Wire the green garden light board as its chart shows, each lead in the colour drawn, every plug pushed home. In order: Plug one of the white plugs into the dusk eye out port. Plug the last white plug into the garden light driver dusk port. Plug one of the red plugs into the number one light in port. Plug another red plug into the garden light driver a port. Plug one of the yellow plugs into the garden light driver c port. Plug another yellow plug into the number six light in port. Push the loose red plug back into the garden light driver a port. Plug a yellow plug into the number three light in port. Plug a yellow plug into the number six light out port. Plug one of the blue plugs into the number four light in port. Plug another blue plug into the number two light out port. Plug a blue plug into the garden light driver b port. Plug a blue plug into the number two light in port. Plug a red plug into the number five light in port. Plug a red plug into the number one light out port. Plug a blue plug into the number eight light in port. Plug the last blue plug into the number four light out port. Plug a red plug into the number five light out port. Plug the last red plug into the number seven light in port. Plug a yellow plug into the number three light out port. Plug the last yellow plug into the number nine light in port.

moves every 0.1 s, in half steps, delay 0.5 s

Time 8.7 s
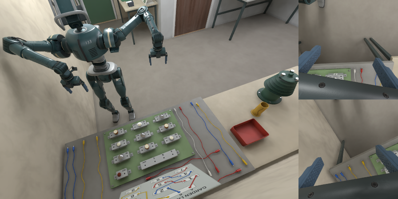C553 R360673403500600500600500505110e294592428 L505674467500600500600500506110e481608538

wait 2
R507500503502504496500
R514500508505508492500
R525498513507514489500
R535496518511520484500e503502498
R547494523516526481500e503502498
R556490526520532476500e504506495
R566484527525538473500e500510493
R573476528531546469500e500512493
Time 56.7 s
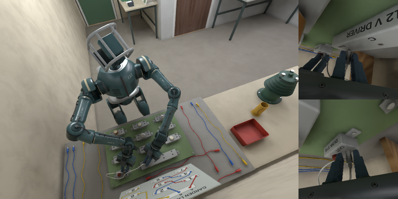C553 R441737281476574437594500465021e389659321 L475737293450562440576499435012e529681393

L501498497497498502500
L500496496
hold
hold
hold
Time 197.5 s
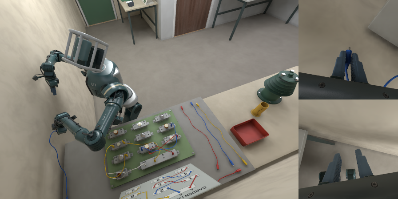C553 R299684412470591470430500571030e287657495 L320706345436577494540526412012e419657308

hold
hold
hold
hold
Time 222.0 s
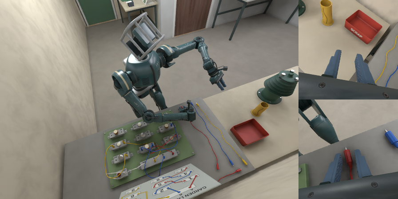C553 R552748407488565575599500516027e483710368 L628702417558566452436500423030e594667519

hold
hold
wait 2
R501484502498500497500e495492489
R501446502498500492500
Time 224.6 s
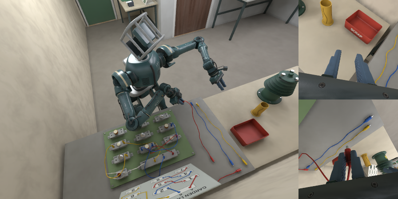C553 R546703389562578498515491598012e461686342 L628702417558566452436500423030e594667520

hold
B500501497
B500501487
B500500472
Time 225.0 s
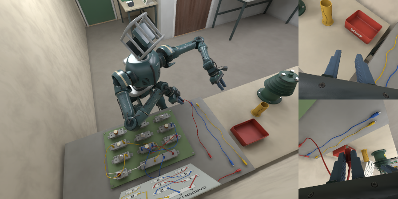C553 R545700388565575492512500599012e460684341 L628702417558566452436500423030e594667519

B500500457
B499500445
B499500435
B500500428
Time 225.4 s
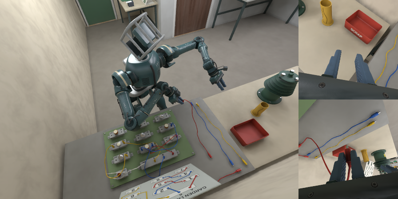C553 R545700388565575492512500599012e460684341 L628702417558566452436500423030e594667519

B500500424
B500500425
B499500429
B500500435
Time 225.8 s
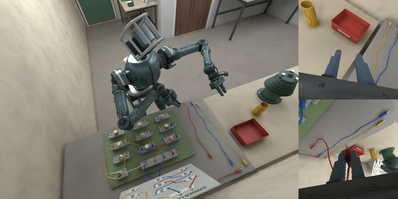C553 R537700380564576485523500597012e447684344 L623702400552566446428500431030e600667505

B500500444
B500500457
B500500471
B500500486
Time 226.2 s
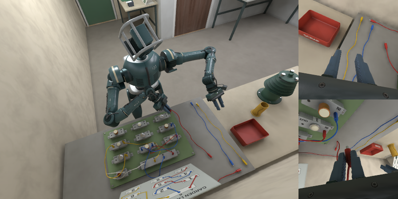C553 R519700368559576472543500590012e423684352 L607702369539566436415500448030e607667477

hold
hold
R500500500
hold
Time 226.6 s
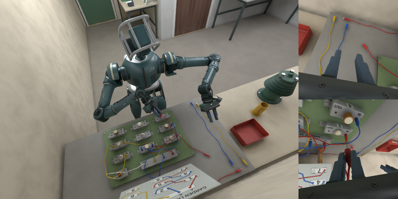C553 R503700362554575462558500582012e405684361 L590702348528566430407500462030e608667454

hold
hold
hold
R509500495 L494518475501492502497
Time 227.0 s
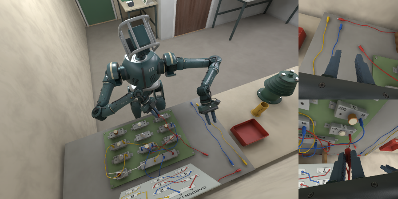C553 R500700361553576461560500580012e403684363 L587702345526566430406500465030e608667451

R517500490 L490536450503482501500
R521500485 L485552430503470501500
R521500485 L486558424503462501500
R520498487 L485558422503456501500
R519500488 L487560421500452500500
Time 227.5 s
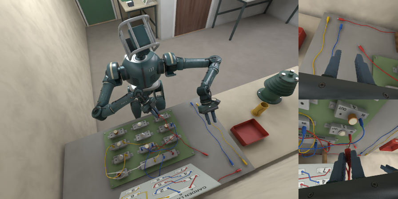C553 R500700361553576461560500580012e403684363 L587702345527566430407500464030e608667451

L484562421499452498500
R503500498 L484564425498454497500
L485566434498462497500e412534404
L489568448496470498500e425532431
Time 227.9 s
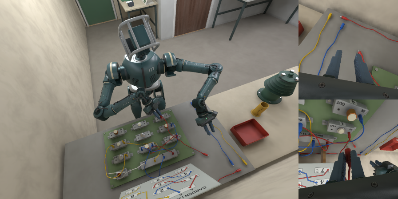C553 R505700358553576461560500580012e406684362 L584713331541568439417500444027e604667431

L494568471496484498500
L498562489499494498500
R500498500 L502538499
L502514499
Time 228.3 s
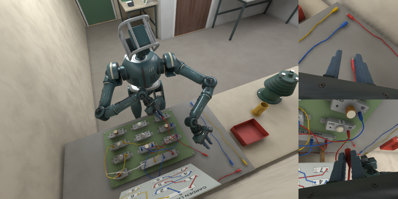C553 R507700357553576461560500580012e409683362 L581725316558567454437500422027e589673405

hold
L500500500
hold
hold
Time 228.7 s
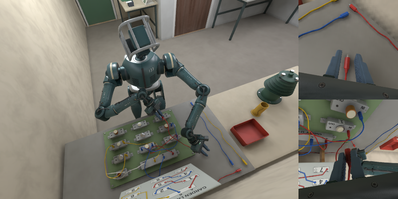C553 R507700357553576461560500580012e409684362 L580739309565565461449500414027e577680395

hold
R497500499 L501500502
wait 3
L495512496500502500500
L490524495500504500500
L491532496
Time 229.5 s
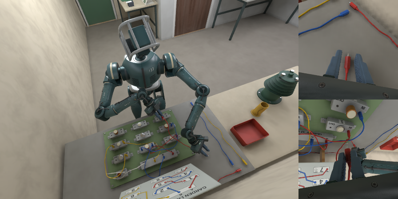C553 R506700357553576461560500580012e408684362 L580741309565566461449500414027e577681395

L496532500
L500526500
L500520500
hold
L498508501501502502503
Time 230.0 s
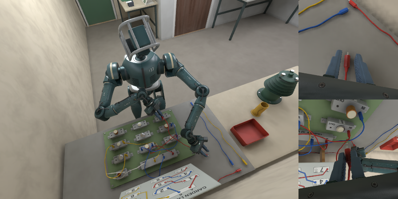C553 R506700357553576461560500580012e408684362 L579743309564565460447500415027e576682395

L498508501501502502503
hold
hold
hold
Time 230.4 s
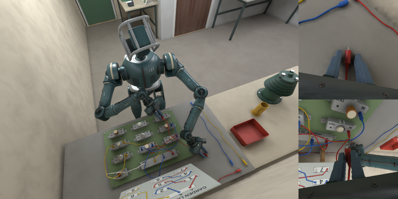C553 R506700357553576461560500580012e408684362 L578748309564565460447500415027e574685394

L502506503
L502504503501498502470
hold
hold
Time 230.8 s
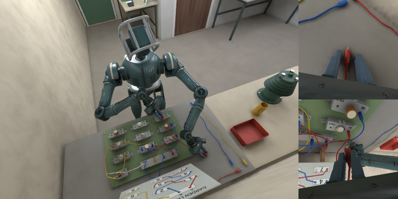C553 R506700357553575461560500580012e408684362 L578748309564565459446500416030e574685394

hold
L499504498
hold
L499496498
L499464498
R494500499500502500500 L499422498499500503500
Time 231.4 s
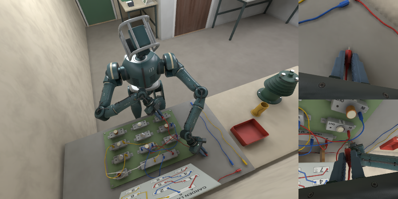C553 R506700357553575461560500580012e408684362 L579748309564565460447500415013e575685394

R466500486504516502500 L500390500495498510500
R430504470510534505500 L497380499488494522500e537440522
R407510459513552506500 L496376498483490534500
R404522458512566509500 L492378498481486542500
R417546464510574508500 L485380502482484547500
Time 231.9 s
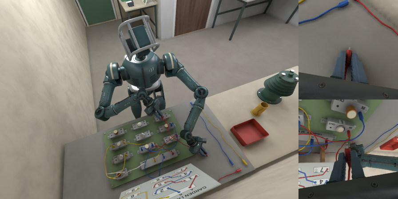C553 R506700357553576461560500580012e408684362 L578746309564566460447500415012e575684395

R438572475506574506500 L474386507481482549500
R463592485500570504500e525534503 L449404517483482553500
R480600494498562504500e535520500 L424424526485480556500
R492594498497542502500e527520502 L402454535489478558500
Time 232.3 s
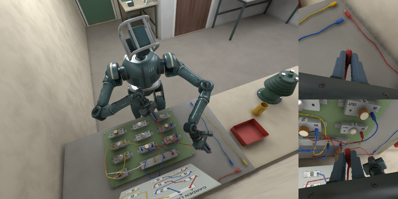C553 R494701351542579455576497565012e402683363 L578722309556571457451486414012e582673399

R496580500498522501500e511528507 L389478540493476561500
R498548501500508500500 L385496545497476560500
R500516500 L385502545500476561500
L383508546504476561500
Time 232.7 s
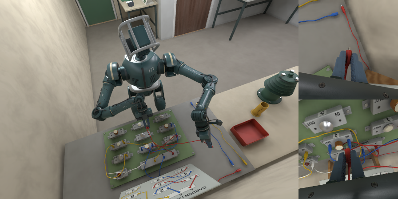C553 R480714346512583445598499519012e402688364 L572698310534581452472460413012e587666403

L382512545509476560500e495528496
R500500500 L387532541511478559500e497534499
L398554540513478555500
L425586530515480552500
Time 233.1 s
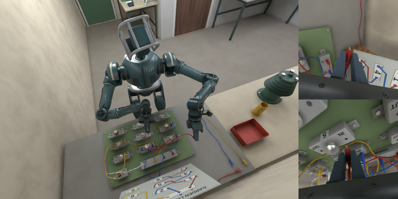C553 R479730345499582442600500498012e406693365 L550691318506586450507450414012e588667405

L450606519516482549500
L476614510516486542500
L489608505513490532500
L497594502508494521500
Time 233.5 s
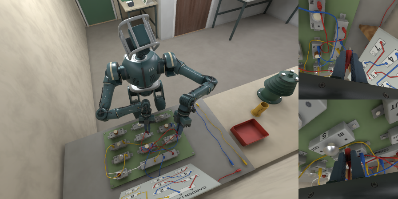C553 R479730346499582443600500498012e406693365 L526694327478585452541464416012e588673404

L498580501505496511500
L500548500
hold
hold
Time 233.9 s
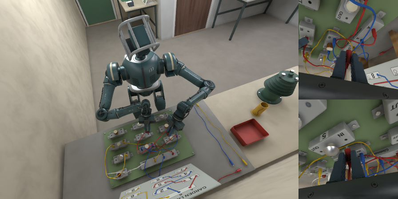C553 R479730346499582443600500499012e406693365 L514714332455579457560490420012e589687409

hold
hold
R499512503488500500500 L498514501502500503500
R500522504477500500500 L498526501503500505500
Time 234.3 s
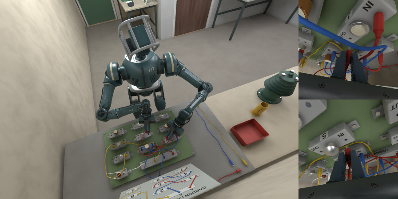C553 R479730346499582443600500499012e406693365 L514730332449575459563500422012e589695413

R500522504481500500500 L498526501
R501514502 L500516500501500502500
R500512500 L500512500502500499500
R500512500503500501500 L501512502
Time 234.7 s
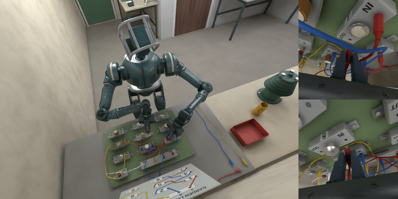C553 R479730345499581442600500498012e406693365 L514730332449575459563500422012e589695413

R501510502 L501508502
hold
hold
hold
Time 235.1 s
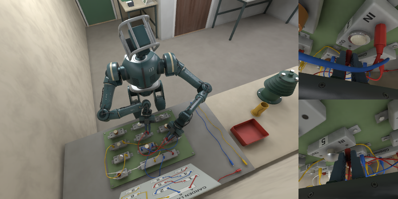C553 R479734346499575434600500498012e406696366 L513735332447575460563503422012e589698414

R499510503504500500500 L501512502503500498500
R499518503 L501518502504500495500
R500524504507500500500 L504524502
R500526504 L504526502505500497500
R500526504508498502500 L504526502
hold
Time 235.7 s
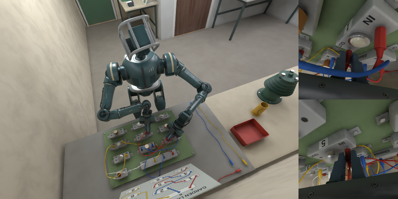C553 R479735346499575434600500498012e406696366 L513736332448575460563502423012e589698414

hold
R499508503503498501500e499494498 L501506502502500499500
R500498500498500501500 L500496500499500503500
R500496500 L500494500
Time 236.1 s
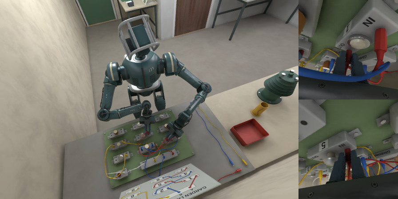C553 R479737346499575434600500498012e406697367 L513737332448575460563502423012e588698414

hold
hold
R500496500499500498510 L500494500498500501510
R500496500497500499509 L500494500498500501509
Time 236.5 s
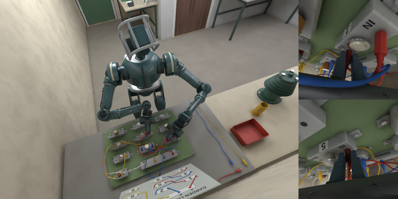C553 R479737346499575434600500498012e406697366 L513738332448576460563502423012e588699414

hold
hold
hold
hold
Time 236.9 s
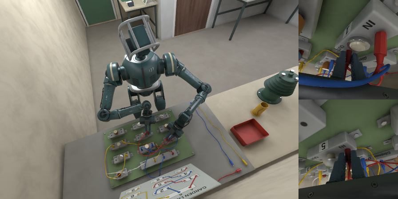C553 R479737346498575434600500498012e407696366 L513738332448575460563503423012e588699414

R500492507 L505492504
R501482513 L510482508e513482506
R502474518 L514474510e515480509
R500466519 L515466512
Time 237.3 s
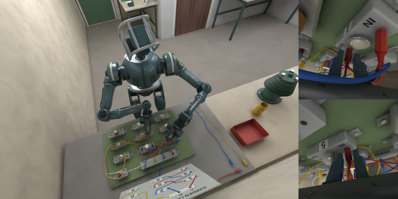C553 R479737346499574433600500498021e406696366 L513737332447575460563503423021e588698414

R500440519e509462485 L516438511500502500500
R501412521506500499509e510424475 L516406511497504495509
R500406523528500497500e499396475 L521394511483514480500
R501414528553502491500e479396485 L527398509468526463500
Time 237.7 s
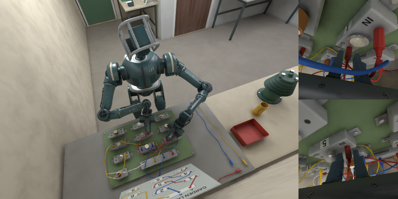C553 R479734348499574433600500498021e407696366 L515734333447575459563502423021e590697415

R500424531570504488500e474406495 L543416509461534451500
R503432531575506489500e472422501 L557436509462538446500e510476508
R509436530577506488500e485450502 L570458511465538444500e522468529
R516440530578506489500e498466501 L576472509466540441500e527458540
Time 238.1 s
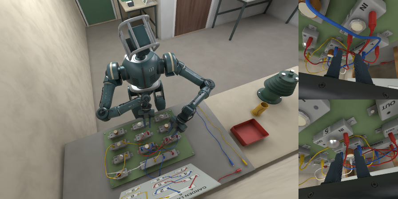C553 R480720352499577436600499498029e409688363 L518720336449575459562499421030e593691416

R533454538578506489500e520490497 L578486508469540439500
R547468546577504492500 L578498508473540437500
R558482551577504495500 L580500507477540436500
R564484554575504496500 L579500510481540434500
